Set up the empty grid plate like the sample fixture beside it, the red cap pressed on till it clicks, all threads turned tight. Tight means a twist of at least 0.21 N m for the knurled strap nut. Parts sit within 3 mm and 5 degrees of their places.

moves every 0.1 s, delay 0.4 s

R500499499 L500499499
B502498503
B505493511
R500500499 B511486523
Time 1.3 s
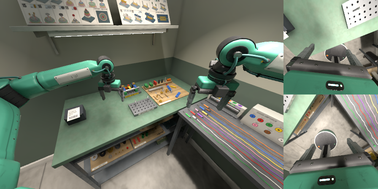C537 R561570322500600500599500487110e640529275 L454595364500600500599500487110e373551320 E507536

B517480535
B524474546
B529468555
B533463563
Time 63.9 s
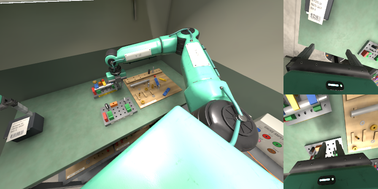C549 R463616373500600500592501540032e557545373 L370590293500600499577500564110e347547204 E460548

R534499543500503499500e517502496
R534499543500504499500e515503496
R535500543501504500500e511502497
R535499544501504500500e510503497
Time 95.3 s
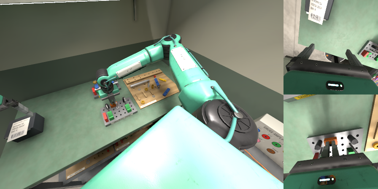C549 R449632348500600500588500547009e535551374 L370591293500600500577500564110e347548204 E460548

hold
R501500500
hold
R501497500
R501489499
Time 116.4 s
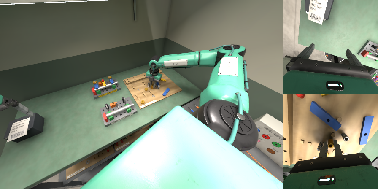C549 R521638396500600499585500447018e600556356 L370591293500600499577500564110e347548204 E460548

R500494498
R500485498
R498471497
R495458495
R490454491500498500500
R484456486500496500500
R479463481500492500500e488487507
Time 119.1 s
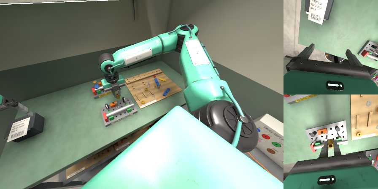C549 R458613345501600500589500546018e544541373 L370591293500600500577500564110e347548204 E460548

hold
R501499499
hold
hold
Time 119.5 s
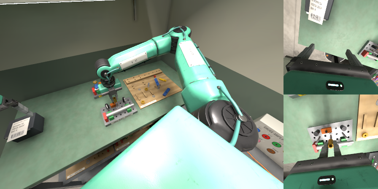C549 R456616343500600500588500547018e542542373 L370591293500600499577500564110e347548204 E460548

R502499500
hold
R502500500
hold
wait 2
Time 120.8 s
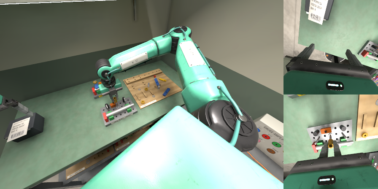C549 R457616343500600500588500547018e542542374 L370591293500600500577500564110e347548204 E460548

R501510499
R501516499
R501520499
R501521500e496508501
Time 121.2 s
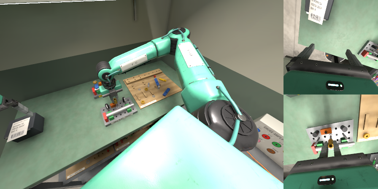C549 R456620343500600500588500547018e542544374 L370591293500600500577500564110e347548204 E460548

R501519500
R501513499
R501509499
hold
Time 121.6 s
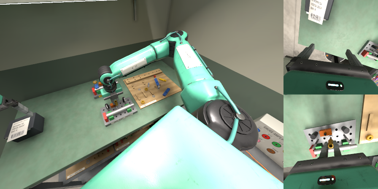C549 R456627343500600500588500547018e540548374 L370591293500600500577500564110e347548204 E460548

hold
hold
R501500499500499500514
hold
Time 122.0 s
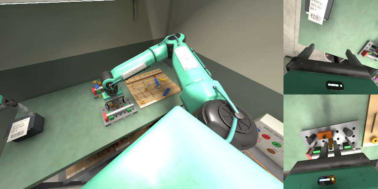C549 R456632343500600500588500547018e540550374 L370591293500600500577500564110e347548204 E460548

hold
hold
R501494499
R501485500
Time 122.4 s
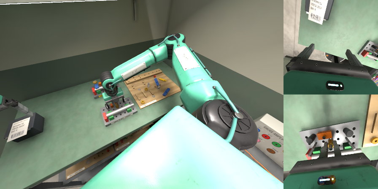C549 R456633343500600500588500548032e540550374 L370591293500600500577500564110e347548204 E460548

R503473502
R507462505
R514458513
R523462523e534485497
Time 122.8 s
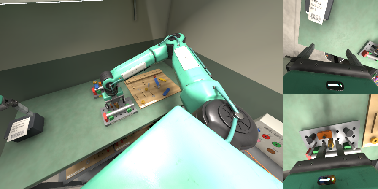C549 R456630343500600500588500548032e540549374 L370591293500600499577500564110e347548204 E460548

R531472531e542491496
R536484535e543497494
R538493537
R538497538
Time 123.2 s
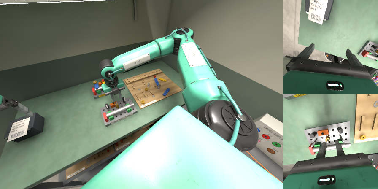C549 R462615349500600500588500548032e550542373 L370591293500600500577500564110e347548204 E460548

R538498538
R539499538
R539499537e532506489
R538498537e528505489
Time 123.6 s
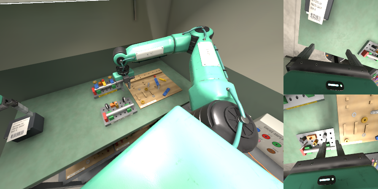C549 R477610364500600500588500548032e569543370 L370591293500600499577500564110e347547204 E460548

R538499537e525504489
R538502537
R536509536
R534519533
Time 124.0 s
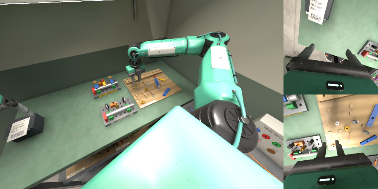C549 R493610380500600500588500548032e584546365 L370591293500600500577500564110e347548204 E460548

R527528527
R518535518
R510532509
R504523502
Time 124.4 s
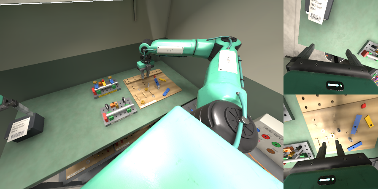C549 R508614395499600500588501548032e594550360 L370591293500600500577500564110e347548204 E460548

R501511500
R500504498
hold
hold
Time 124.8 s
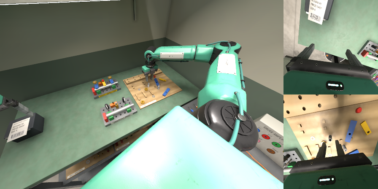C549 R513627401500600500588500548032e595554360 L370591293500600499577500564110e347548204 E460548

hold
hold
hold
R499498499
R498498498
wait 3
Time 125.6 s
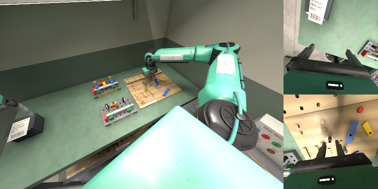C549 R513629401500600500588500548032e595554360 L370591293500600499577500564110e347548204 E460548

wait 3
R500506499500501500496
R500513498
R500518498
R500518498e493502504
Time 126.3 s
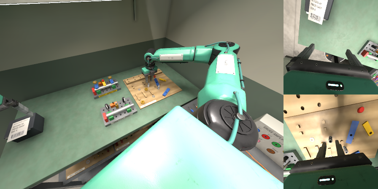C549 R513628400500600500588500548032e595554360 L370591293500600499577500564110e347548204 E460548

R500515499e493501504
R501509499e494499503
R501504498e496499502
Re497502502
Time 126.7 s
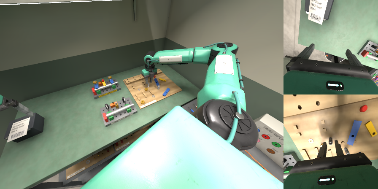C549 R512634400500600500588500547028e593555361 L370591293500600499577500564110e347548204 E460548

hold
hold
hold
hold
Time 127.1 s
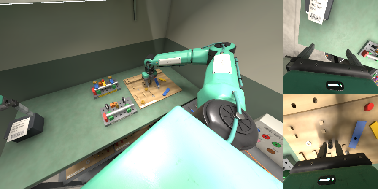C549 R513638400500600500588500547028e593555361 L370591293500600499577500564110e347547204 E460548

R500498499500499500472
hold
R500499499
hold
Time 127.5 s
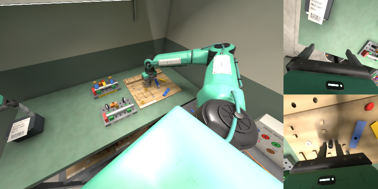C549 R513639400500600500588500547028e593556361 L370591293500600499577500564110e347548204 E460548

hold
hold
R500497499
R500490499
R500479498
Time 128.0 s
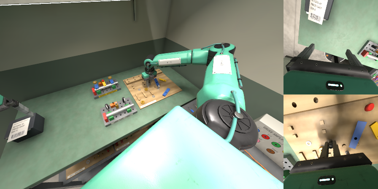C549 R512638400500600500588500548014e593556361 L370591293500600499577500564110e347548204 E460548

R498466496
R494456494
R488452488
R482454482e491487504
R474463474e485485507
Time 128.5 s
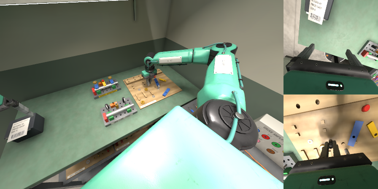C549 R512631400500600500588500548014e594554360 L370591293500600499577500564110e347548204 E460548

R467473468e479487510
R463485464e475489512
R461494463e471490513
R461498462
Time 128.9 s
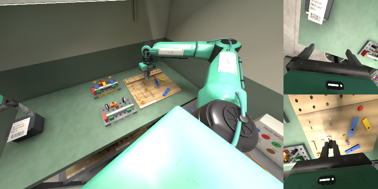C549 R505612393500600500588500548014e592549361 L370591293500600499577500564110e347548204 E460548

R461499462
R461499462
R461499462
R461499462e456491510
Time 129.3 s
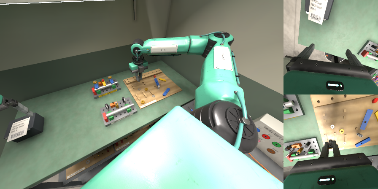C549 R489608378500600500588500548014e581544366 L370591293500600499577500564110e347547204 E460548

R460499462e453489508
R461499462500501501500
R461499462
R461500463
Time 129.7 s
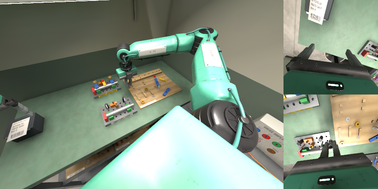C549 R473609363501600500588500548014e564542371 L370591293500600499577500564110e347547204 E460548

R462501464e449496499
R466502467e455495497
R472503472
R483505481
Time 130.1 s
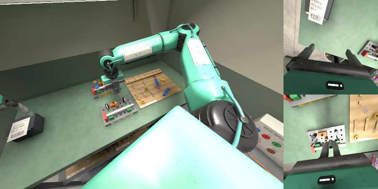C549 R456609348500600500588500547014e544539373 L370591293500600499577500564110e347548204 E460548

R492507490
hold
hold
R501499500
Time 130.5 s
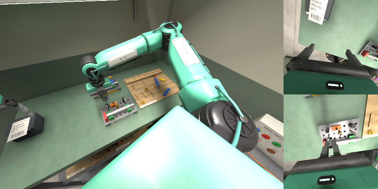C549 R444611336500600500588500547014e528538372 L370591293500600500577500564110e347548204 E460548

hold
hold
hold
R502500500
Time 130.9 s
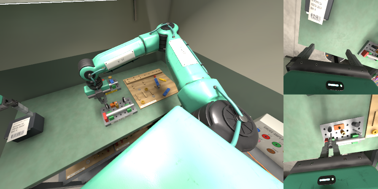C549 R443612336500600500588500547014e527539372 L370591293500600500577500564110e347548204 E460548

R503500500
hold
hold
R501499500
hold
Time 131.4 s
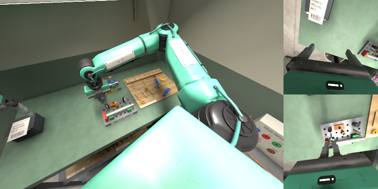C549 R443612336500600500588500547014e527539372 L370591293500600500577500564110e347548204 E460548

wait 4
R501504499
R501508499500499500500
R501509499
R501507500
R501508500
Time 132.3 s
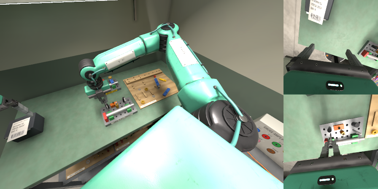C549 R443613336500600500588500547014e528539372 L370591293500600500577500564110e347548204 E460548

R501511499
R501517499
R501521499
R501523500
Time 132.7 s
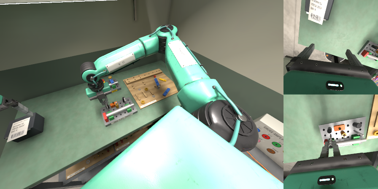C549 R443617336500600500588500548014e527541372 L370591293500600500577500564110e347548204 E460548

R501522500
R502527500e496514501
R502535500e496515501
R499501502500500500500e499502500
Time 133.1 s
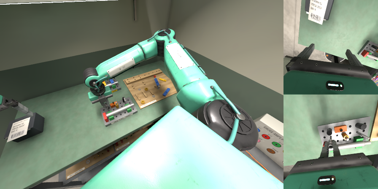C549 R443624336500600500588500548015e525545373 L370591293500600500577500564110e347548204 E460548

R497490502e501497500
hold
R500496499
hold
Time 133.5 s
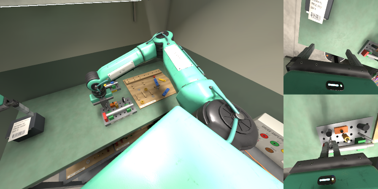C549 R443629336500600500588500548015e525548373 L369592293500600499577500564110e347548204 E460548

hold
R500494500
R500486500
R500479499
